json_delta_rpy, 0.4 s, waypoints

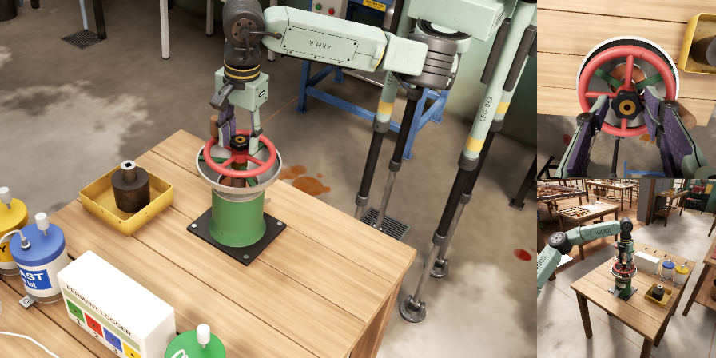R 792 -169 251, -1 0 -100, 8 -100 0, 47. Base. Camera 1479 342 902, -63 -41 -66, -58 81 6

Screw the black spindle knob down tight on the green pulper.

{"arm": {"position": {"x": 0.0, "y": -0.1, "z": -0.3}, "rotation": {"roll": 0.1, "pitch": -0.4, "yaw": 48.6}}}
